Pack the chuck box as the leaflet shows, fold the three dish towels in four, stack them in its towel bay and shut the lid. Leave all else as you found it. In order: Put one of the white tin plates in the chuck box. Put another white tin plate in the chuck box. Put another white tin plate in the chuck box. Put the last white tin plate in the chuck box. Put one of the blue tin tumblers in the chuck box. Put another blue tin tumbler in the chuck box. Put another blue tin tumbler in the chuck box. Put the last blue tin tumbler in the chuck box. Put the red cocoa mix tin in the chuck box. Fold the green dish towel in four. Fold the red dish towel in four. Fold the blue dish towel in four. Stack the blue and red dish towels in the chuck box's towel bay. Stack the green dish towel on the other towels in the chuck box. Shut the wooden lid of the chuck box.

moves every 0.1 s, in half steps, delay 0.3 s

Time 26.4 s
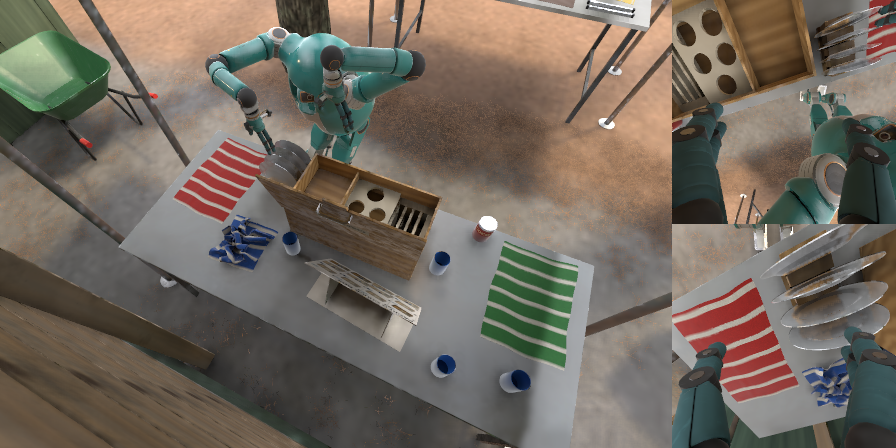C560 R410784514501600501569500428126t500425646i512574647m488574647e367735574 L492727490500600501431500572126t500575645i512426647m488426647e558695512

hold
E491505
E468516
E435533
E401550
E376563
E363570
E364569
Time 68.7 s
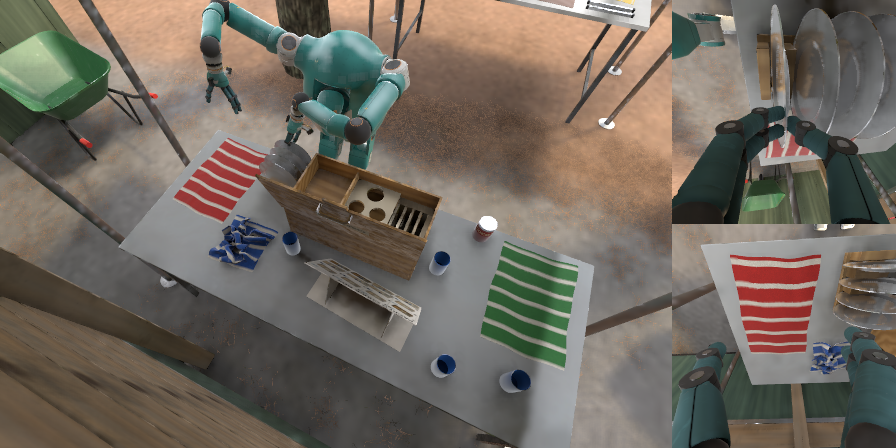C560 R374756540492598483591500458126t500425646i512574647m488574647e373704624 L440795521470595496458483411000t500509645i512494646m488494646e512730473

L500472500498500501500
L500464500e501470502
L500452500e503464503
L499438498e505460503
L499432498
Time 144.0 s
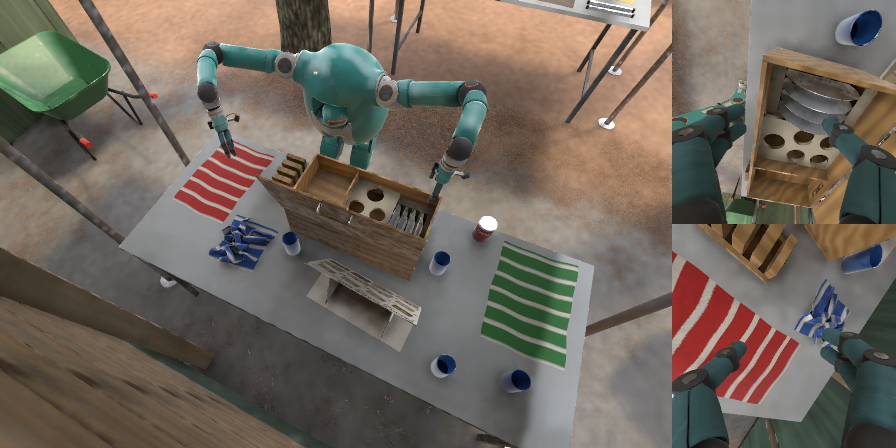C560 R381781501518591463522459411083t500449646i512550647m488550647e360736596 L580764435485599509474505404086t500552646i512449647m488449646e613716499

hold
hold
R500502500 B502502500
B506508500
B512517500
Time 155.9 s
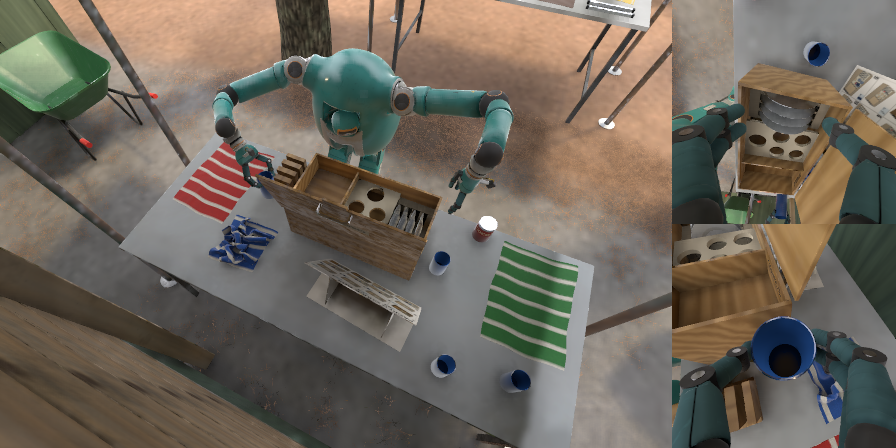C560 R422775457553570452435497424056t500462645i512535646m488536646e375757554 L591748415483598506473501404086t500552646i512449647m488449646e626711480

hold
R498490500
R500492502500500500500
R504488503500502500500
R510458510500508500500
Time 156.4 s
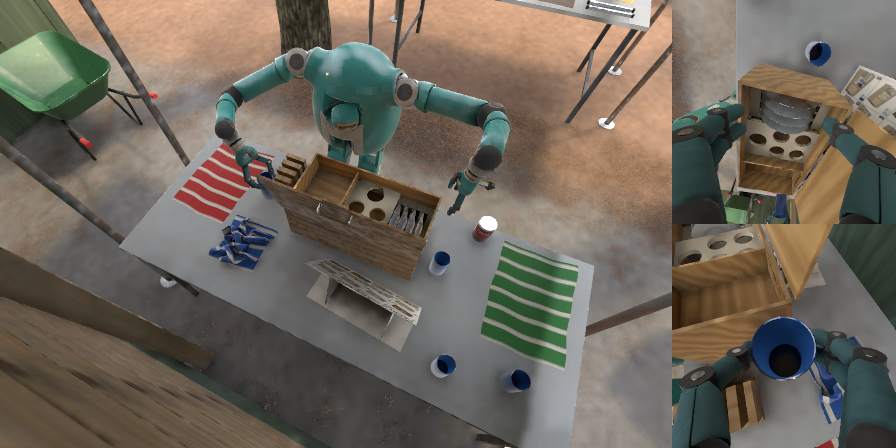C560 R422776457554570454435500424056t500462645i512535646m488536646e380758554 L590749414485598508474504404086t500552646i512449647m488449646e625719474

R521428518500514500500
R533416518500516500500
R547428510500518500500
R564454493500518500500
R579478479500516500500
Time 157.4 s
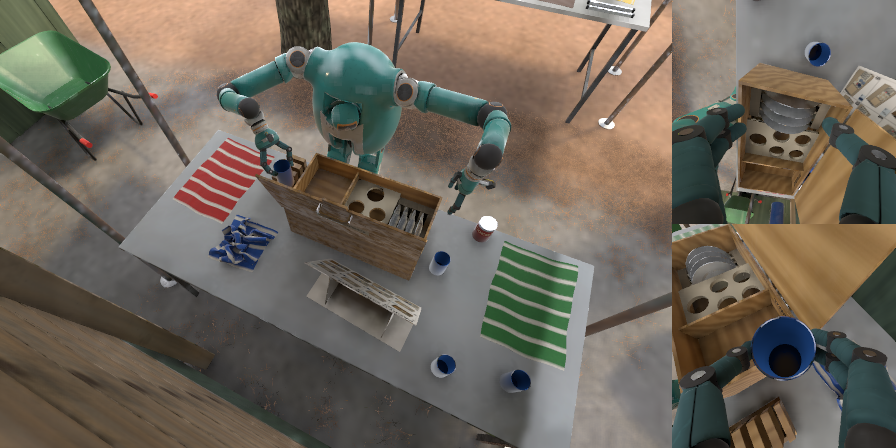C560 R445758455542571443420500441056t500462645i512535646m488536646e380748545 L591749414485598508474504404086t500552646i512449647m488449646e625718474

R586500471498518500500
R588498471500518500500
R588498471500516500500
R584500470500516500500
R583500468500516498500
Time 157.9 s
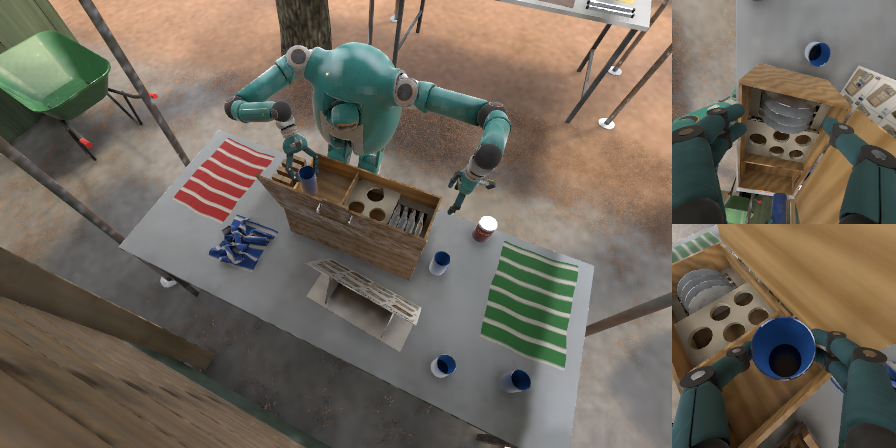C560 R468758447532571437411500454056t500462645i512535646m488536646e391747525 L590749414485599508474504404086t500552646i512449647m488449646e625718474

R582500462498514500500e576484440
R579502455498512500500e576482447
R574504448500512500500e581484453
R573504446500510500500e582486460
R571504445498510500500e583486466
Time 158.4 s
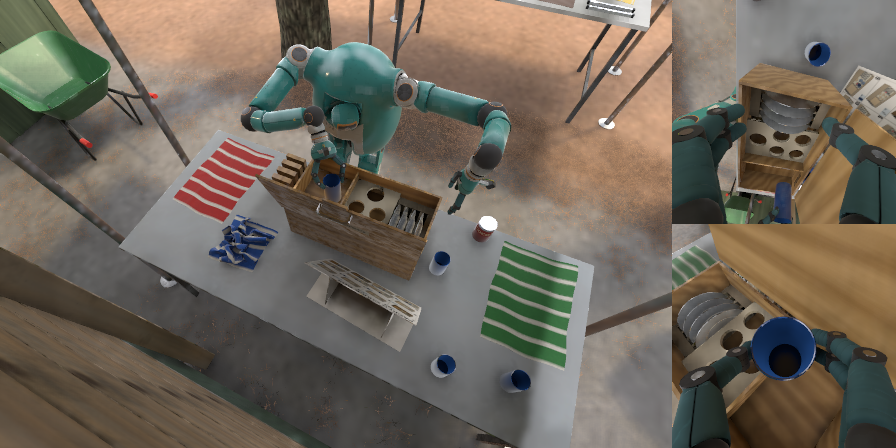C560 R491758438523571433406500467056t500462645i512535646m488536646e411744506 L591749414485599508474504404086t500552646i512449647m488449646e625718474

R571508444498510500500e586486471 L500500500
R571506444498510500500e590482475
R568508447500510500500
R559518456500508500500
R545528463498506500500
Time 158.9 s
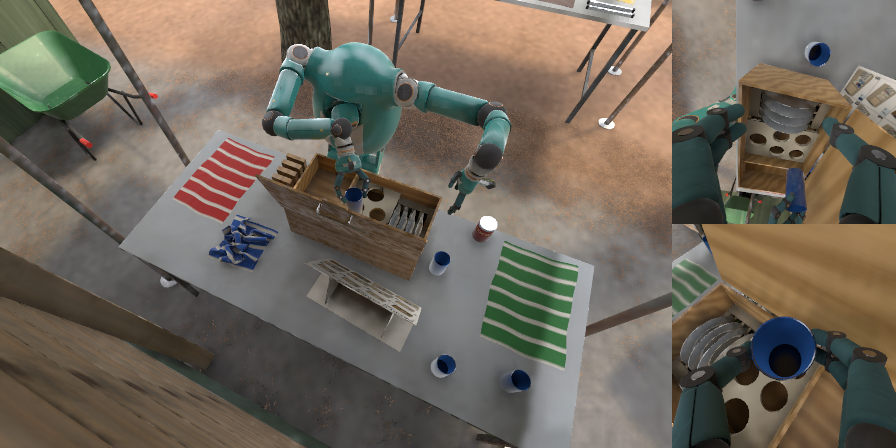C560 R510760422516571432403500477056t500462645i512535646m488536646e434740495 L591748414485599508474504404086t500552646i512449647m488449646e625718474

R524538478
R508542491
R500546498
R500542500
R500524500
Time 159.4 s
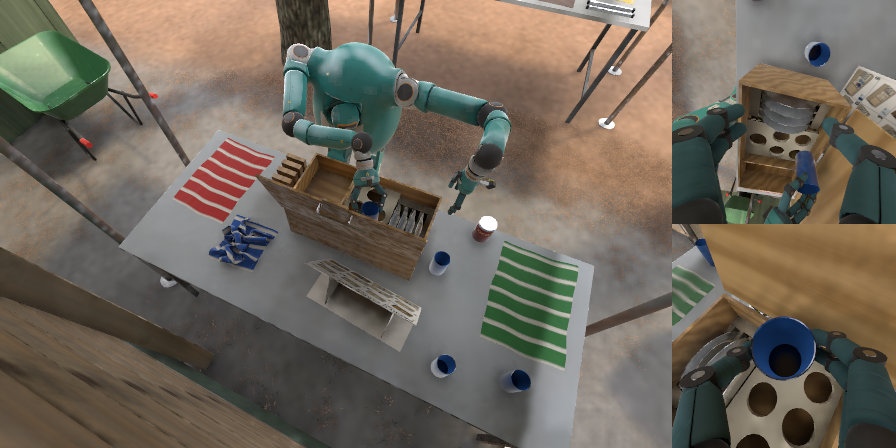C560 R522767413512571431402500482056t500462645i512535646m488536646e453740492 L591749414485598508474504404086t500552646i512449647m488449646e625718474

Re498498500
hold
hold
R500510500
R502518500502502500500
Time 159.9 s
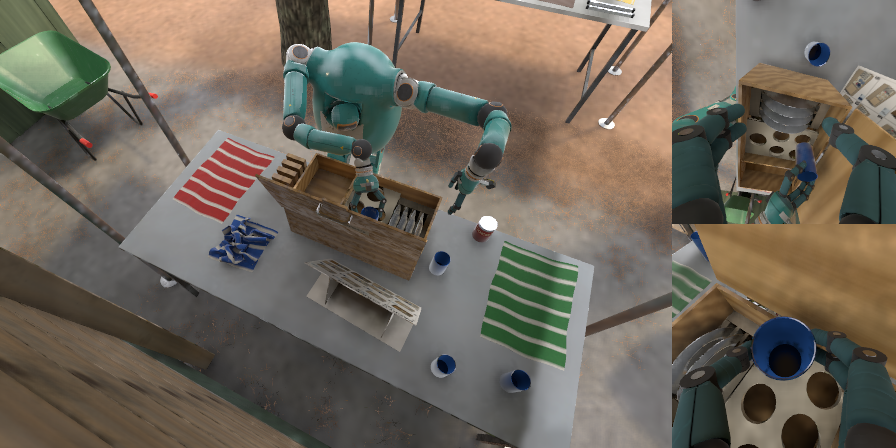C560 R522774413512571430402500482056t500462645i512535646m488536646e453744493 L591748414485598508474504404086t500552646i512449647m488449646e625718474

R502522500
R502522500502500500500
R502522498
R502520498
R502512500
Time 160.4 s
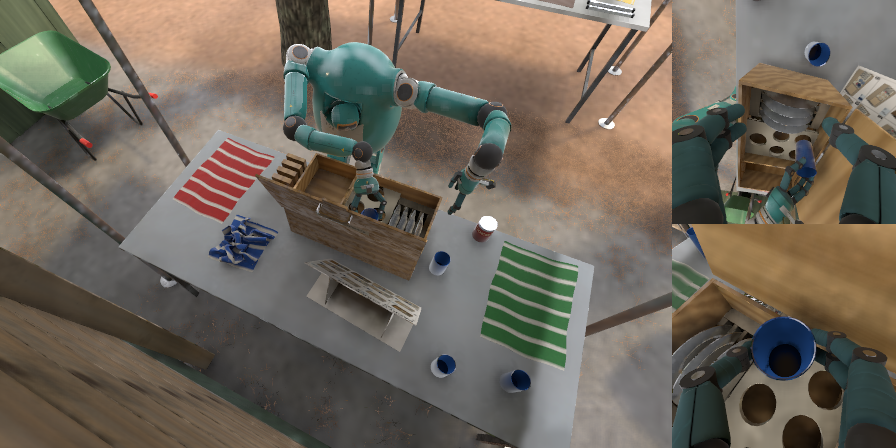C560 R523778413512571431401500483056t500462645i512535646m488536646e453746493 L591749414485598508474504404086t500552646i512449647m488449646e625718474

hold
hold
hold
R500504500
R500510500
R500514500
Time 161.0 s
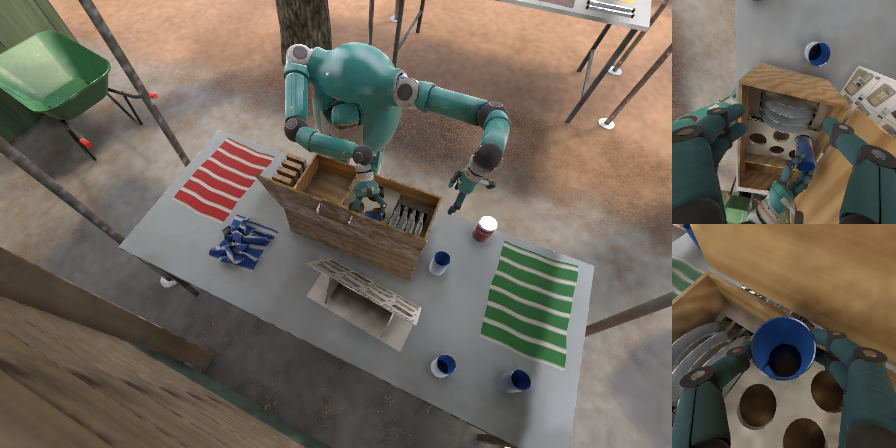C560 R523781413512572431402500483056t500462645i512535646m488536646e454748494 L591748414485598508474504404086t500552646i512449647m488449646e625718474

R500512500
R500512502
R500510502
R500506500
hold
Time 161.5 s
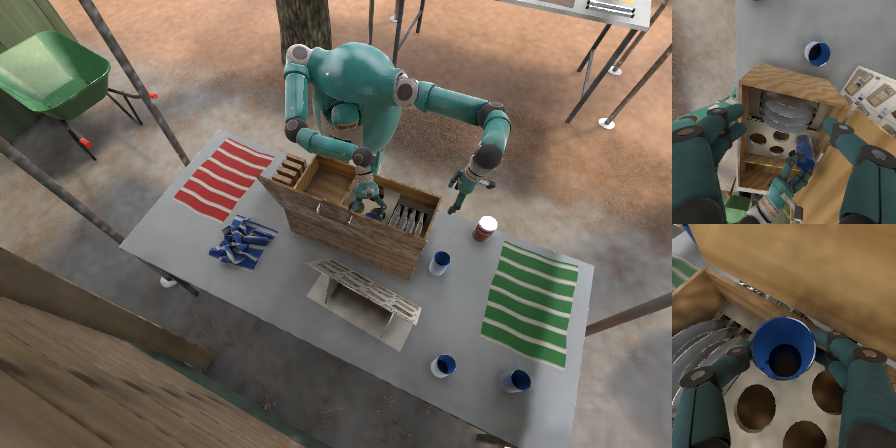C560 R523784413512572431401500483056t500462645i512535646m488536646e454749494 L591749414485598508474504404086t500552646i512449647m488449646e625718474

hold
hold
R500508500
R500516500
R500520500e498504500
R500518500
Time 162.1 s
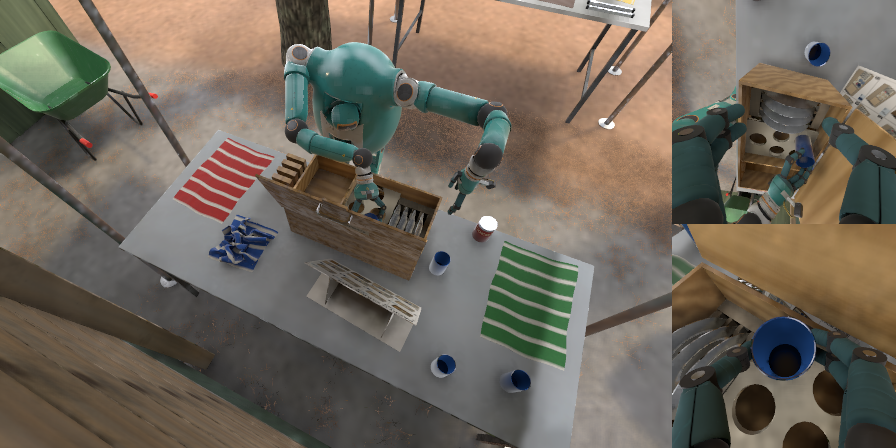C560 R523785413512572431402500483056t500462645i512535646m488536646e454750494 L591749414485598508474504404086t500552646i512449647m488449646e625718474

R500518500
R500518502
R500518502
R500518500
R500518500
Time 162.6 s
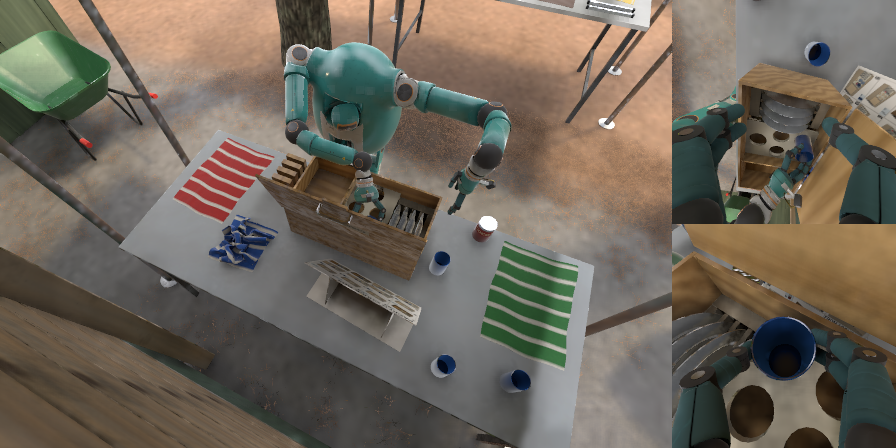C560 R523790413512572431401500483056t500462645i512535646m488536646e454752494 L591748414485598508474504404086t500552646i512449647m488449646e625718474

R500518500
R500518500
R500518500
R500512500
hold
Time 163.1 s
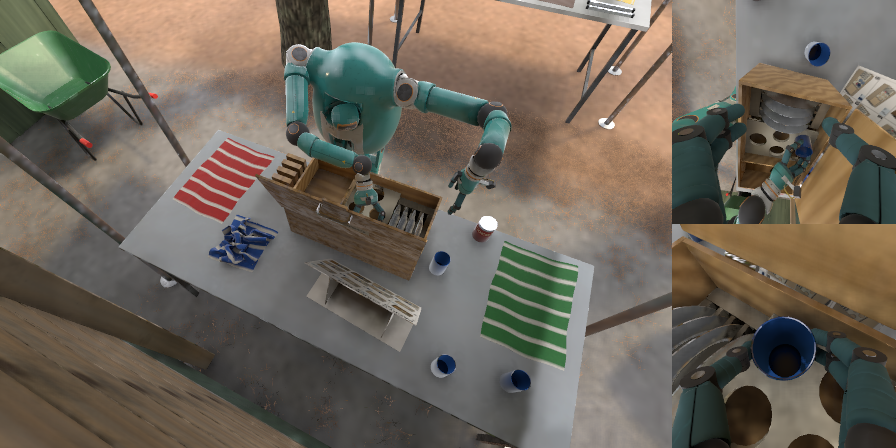C560 R523795413512572431401500483056t500462645i512535646m488536646e454755495 L591749414485598508474504404086t500552646i512449647m488449646e625718474

R500502502502500500500
hold
hold
R500504500t500514498i500489498m500488498
Rt500505500i500496500m500496500
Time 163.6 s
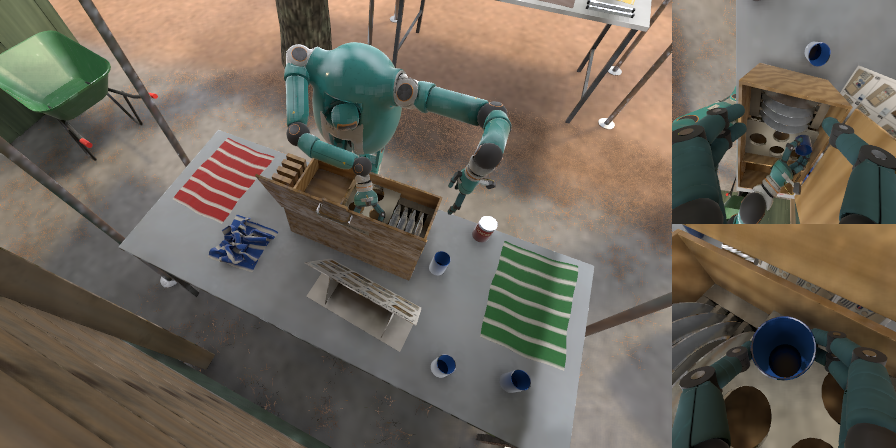C560 R523797413512572432402500483056t500462645i512535646m488536646e455756496 L591749414485598508474504404086t500552646i512449647m488449646e625718474

Rt500499500i500501500m500501500
Rt500498500i500502500m500502500
Rt500497500i500503500m500503500
Rt500496500i500504500m500504500
Rt500494500i500507500m500506500
Rt500496500
Rm500503500
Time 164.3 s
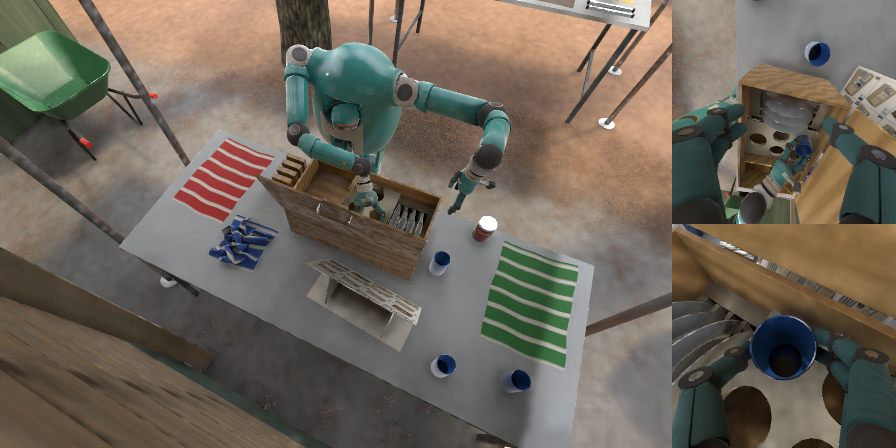C560 R523798413512572432402500483062t500459646i512538647m488539647e455756496 L591749414485598508474504404086t500552646i512449647m488449646e625718474

hold
hold
hold
R499484506
R498470510
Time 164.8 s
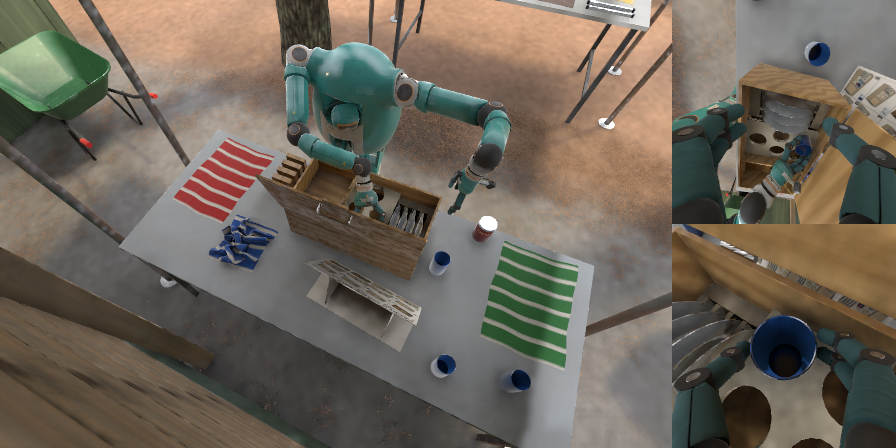C560 R523798413512572432402500483071t500455646i512544647m488544647e455756496 L591748414485598508474504404086t500552646i512449647m488449646e625718474

R496462511e485480495
R498464514e485480495
R498464514e489484496
R498468512e491486496
R499478506
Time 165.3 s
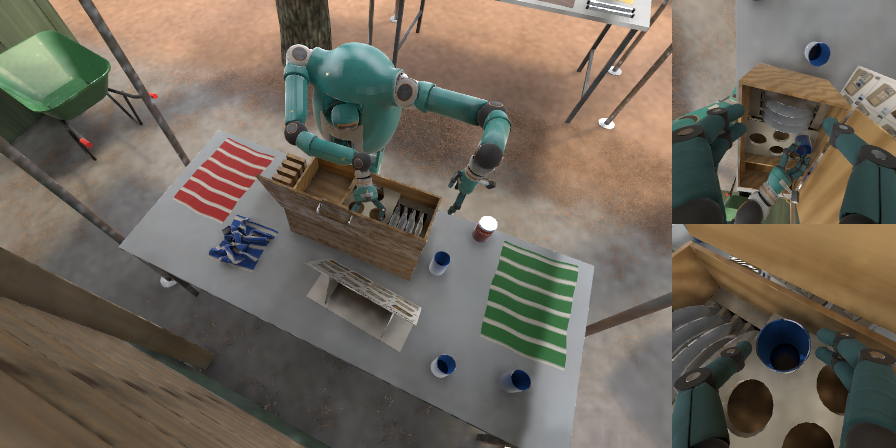C560 R523791415512572432402500483072t500455646i512544647m488544647e453754495 L591748414485598508474504404086t500552646i512449647m488449646e625718474

hold
R500500500
hold
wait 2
R475478526498494500500t500492500i500508500m500508500
R450454554498488500500t500483500i500517500m500517500
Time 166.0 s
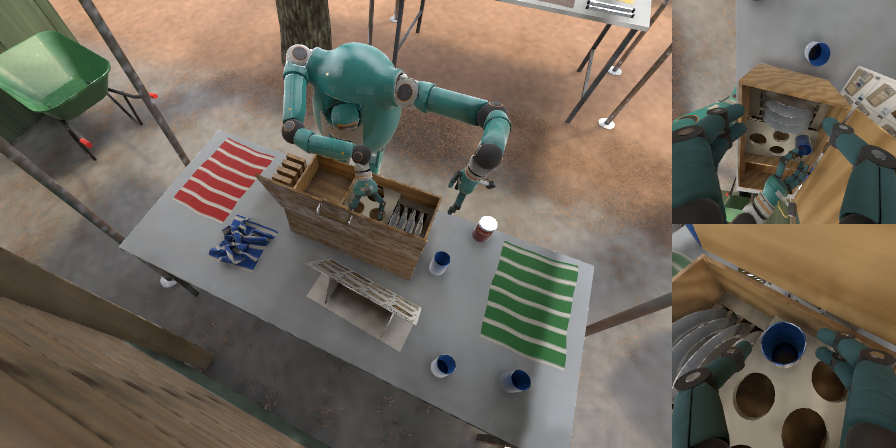C560 R522786417512572432402500483072t500455646i512544647m488544647e451751494 L591749414485598508474504404086t500552646i512449647m488449646e625718474

R436444564500486498500t500476500i500523500m500523500e402490515
R438446564500484498500t500476500i500524500m500524500e407484518
R440448563500484500500t500485500e413484523
R438448564500484500500e416484528
R438444562500486500500i500501500e419480532
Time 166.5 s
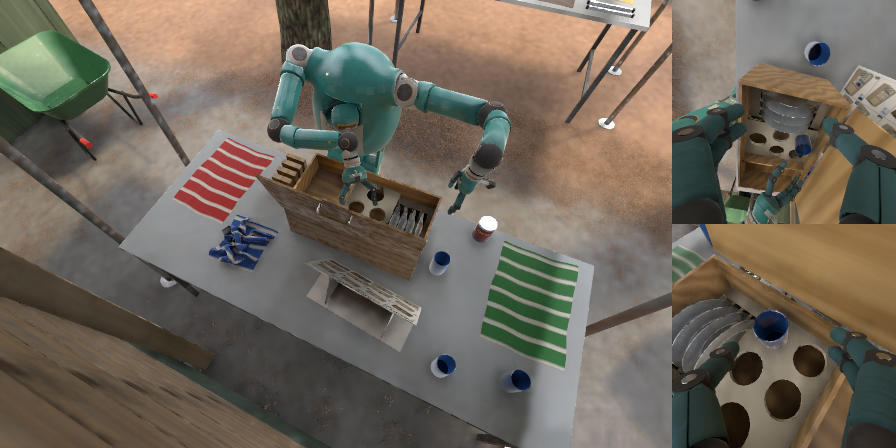C560 R512776428518571432403501474109t500436646i512562647m488562647e437750496 L590748414485598508474504404086t500552646i512449647m488449646e625718474

R436448564500486500500e422480537
R432454561500484500500
R424464560498484500500
R417476554498484498500
R410488551498484498500
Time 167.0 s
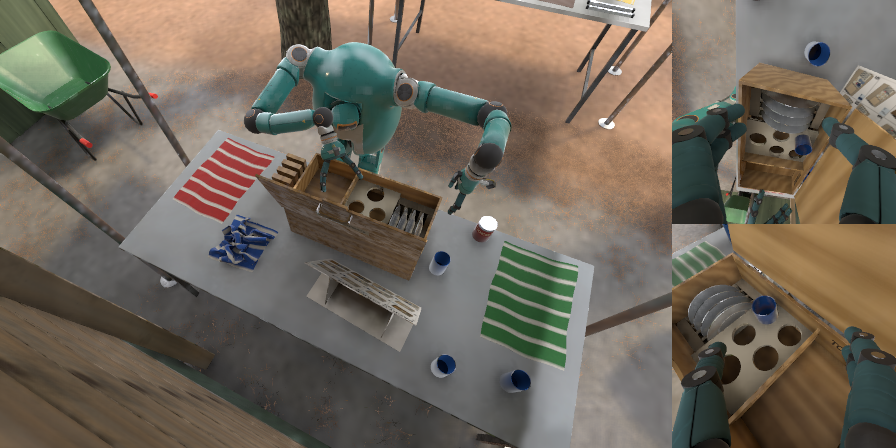C560 R496762445528570435408500461126t500425646i512574647m488574647e414746504 L591748414485598508474504404086t500552646i512449647m488449646e625718474

R406494548496484497500e414506598
R408496547496484497500
R408498547499484496500
R406498546499486496500
R406498546496486497500
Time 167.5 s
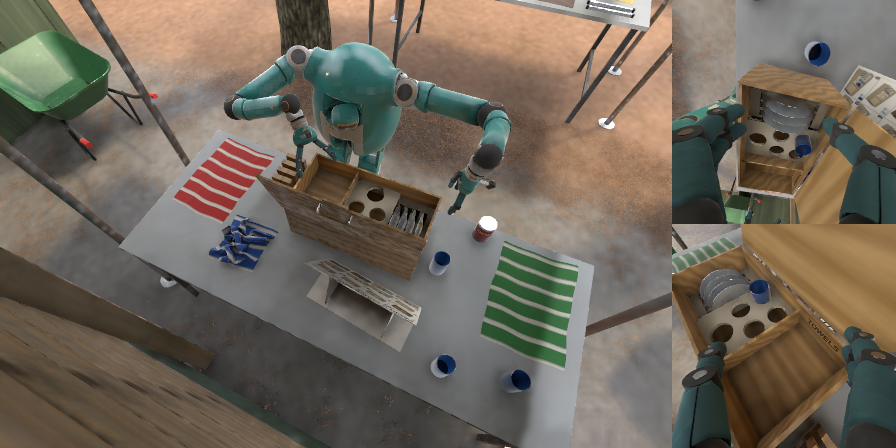C560 R472757459539568437415501448126t500425646i512574647m488574647e391747525 L591749414485598508474504404086t500552646i512449647m488449646e625718474

R408498547496484497500
R409498545496484497500
R407498544496484497500
R407498544496484497500
R409498545496484497500
